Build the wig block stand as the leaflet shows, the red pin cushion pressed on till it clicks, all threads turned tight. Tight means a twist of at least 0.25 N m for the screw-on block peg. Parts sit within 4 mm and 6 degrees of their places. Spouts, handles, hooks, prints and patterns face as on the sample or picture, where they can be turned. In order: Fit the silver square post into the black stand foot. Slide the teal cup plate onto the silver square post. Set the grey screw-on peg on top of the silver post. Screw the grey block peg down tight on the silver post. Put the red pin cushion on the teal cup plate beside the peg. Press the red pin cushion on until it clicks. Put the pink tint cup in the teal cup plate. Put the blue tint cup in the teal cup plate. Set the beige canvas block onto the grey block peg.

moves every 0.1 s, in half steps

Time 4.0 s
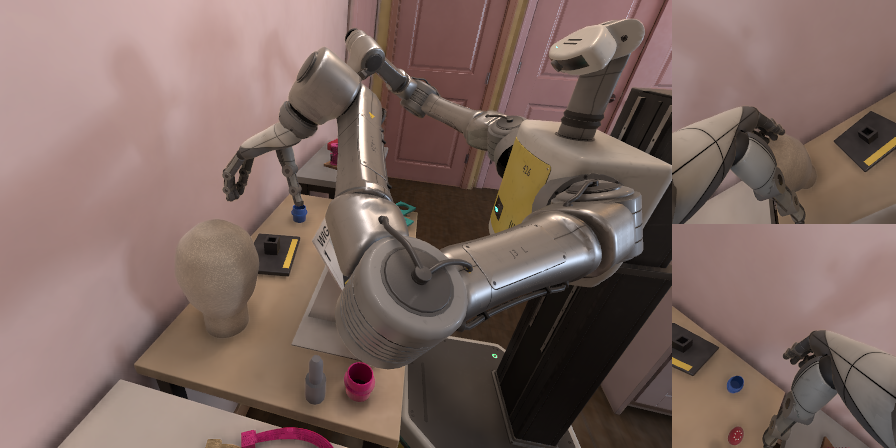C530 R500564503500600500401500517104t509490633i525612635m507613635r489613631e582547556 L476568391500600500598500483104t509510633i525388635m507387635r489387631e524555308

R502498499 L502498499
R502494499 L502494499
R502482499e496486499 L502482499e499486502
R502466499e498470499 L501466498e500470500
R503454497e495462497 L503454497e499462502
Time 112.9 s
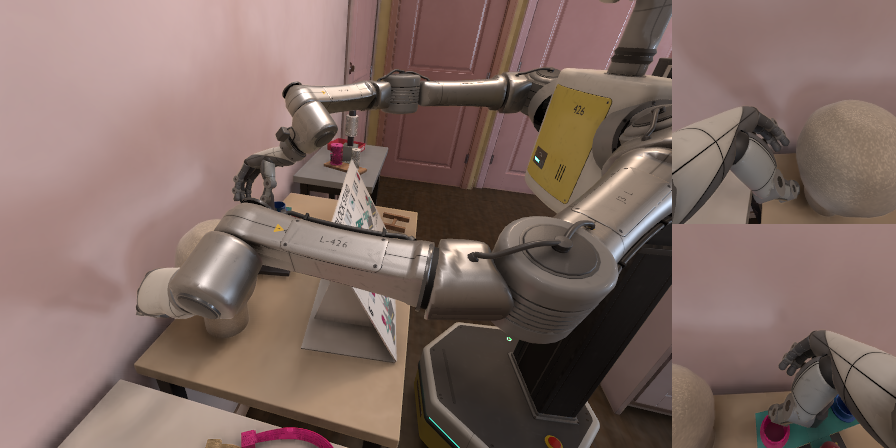C530 R459589422473588461418500557055t513516634i525586636m506586636r489587631e553534492 L449601354501582557600500498055t513485634i525414636m506413636r489413631e562552316

R500550412483464509500 L504504506
R498548420485468509500 L502498504500500500500
R499544430488470507500
R500532450490478505500
R502524472494486504500
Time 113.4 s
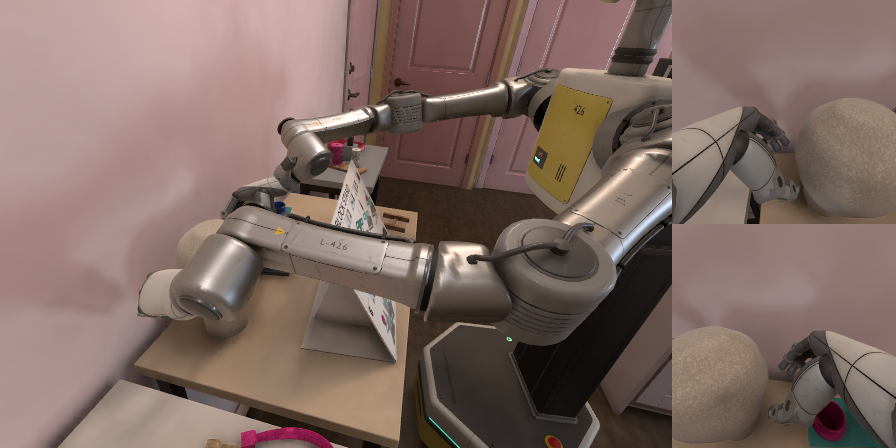C530 R458600402481582447406500534055t513516634i525586636m506586636r489587631e554545482 L449602355501582557600500498055t513485634i525414636m506413636r489413631e562553316

R501514488
R502504500498498500500 L504496502
hold
hold
hold
hold
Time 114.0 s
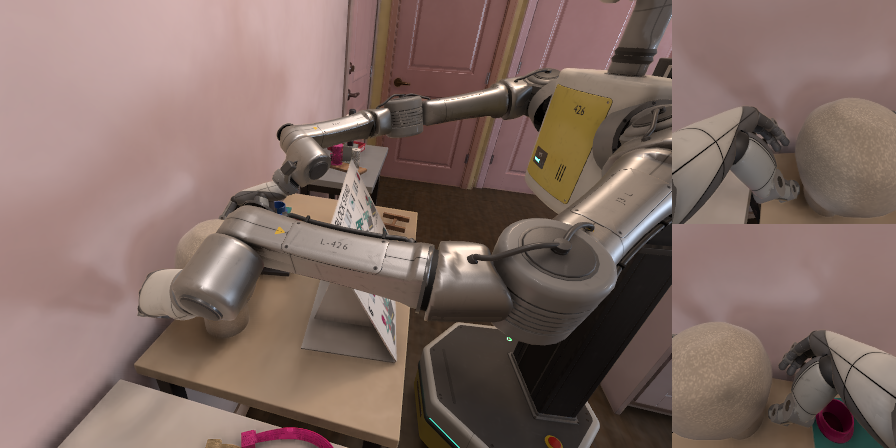C530 R458601402482582446405500532055t513516634i525586636m506586636r489587631e555547480 L449601354501582557600500498055t513485634i525414636m506413636r489413631e562553316

R504498500
L504496504
hold
hold
R504502498 L505502508
R502508494 L505508512
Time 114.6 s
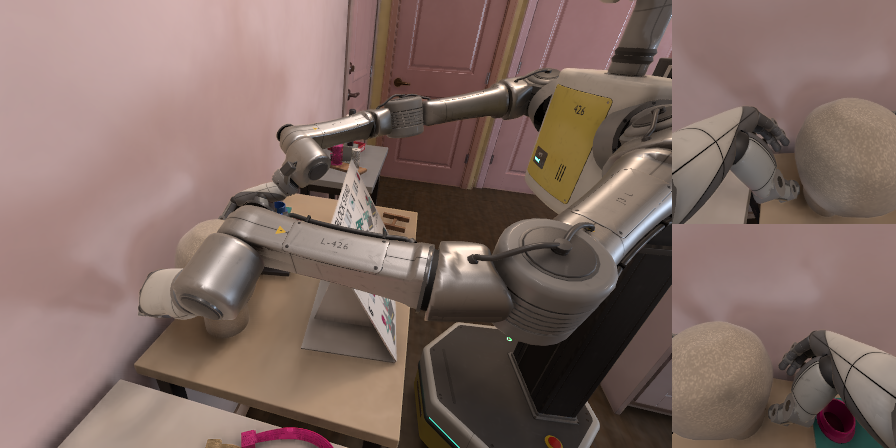C530 R457602401482582446405500532055t513516634i525586636m506586636r489587631e555547479 L449602355501582557600500498055t513485634i525414636m506413636r489413631e562553316

R501512490 L505512514
R501514490 L505514514500498500500
R503514490 L505512514
R503508492 L505508512
R503502492 L505502512
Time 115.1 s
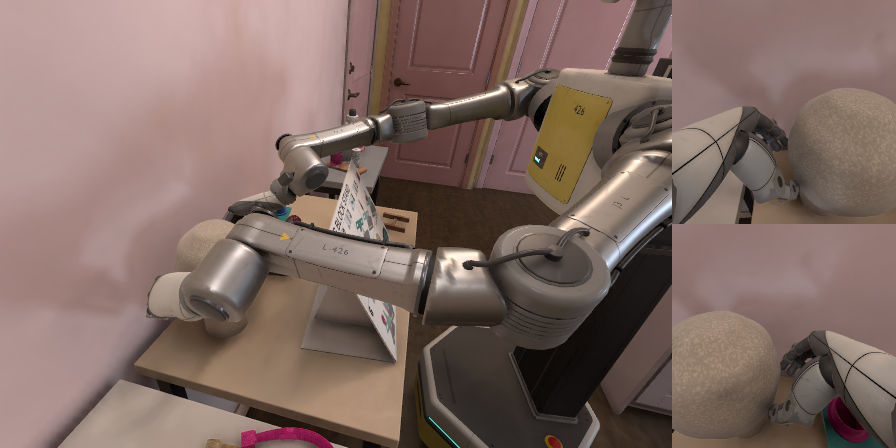C530 R457606398482582445405500532055t513516634i525586636m506586636r489587631e556549473 L450606358501582557600500498055t513485634i525414636m506413636r489413631e562555317

R502498494500500502500 L507498514
R503498488 L507498518
R503496482 L508498522
R503496480 L506498528
R506494475i501500500 L506496532
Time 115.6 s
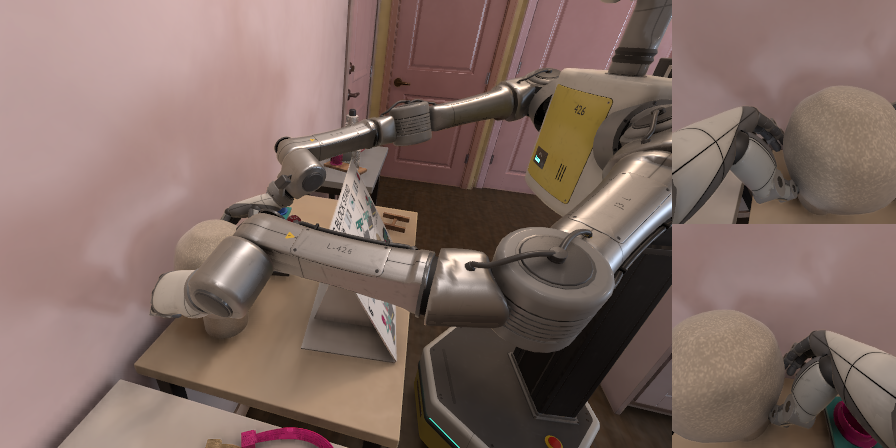C530 R455606396482582446405500532056t513514634i524586636m506586636r489587631e557549468 L450606359500583557600500499055t513484634i523412635m506413636r489413631e563555316

R508480477t500502500 L506484534i502503500
R511464479 L506468534
R509442485i502500500 L505450540
R510430493 L505438548t500502501i503505500
R510422505t500503501 L504432560t500503501i503506500
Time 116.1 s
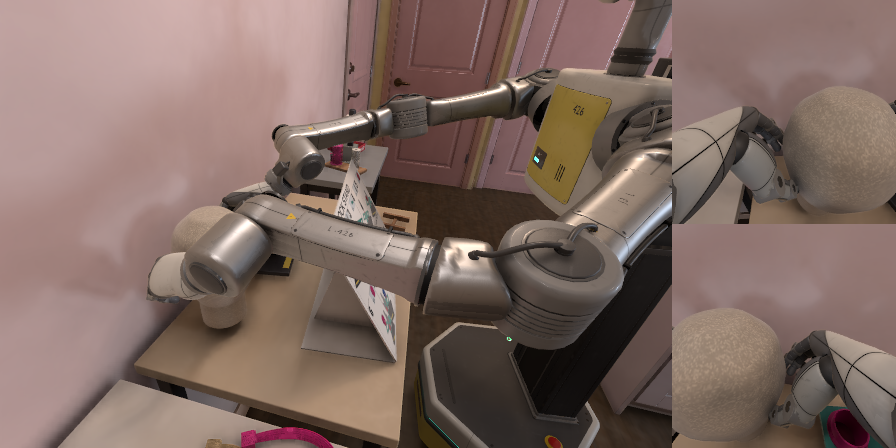C530 R455598398482583447405499531056t513514634i524587635m506586636r489587631e556544473 L450597361501583556600500499055t513483634i523411635m506413636r489413631e563551315

R509422515i503499500 L505430570i504506500e483472515
R508422522e494478530 L505430576i504506500
R510424521e494476527 L510432578
R514426523i502498500e496474532 L514434579i503506500
R518424523t501503500 L518432579t500502500
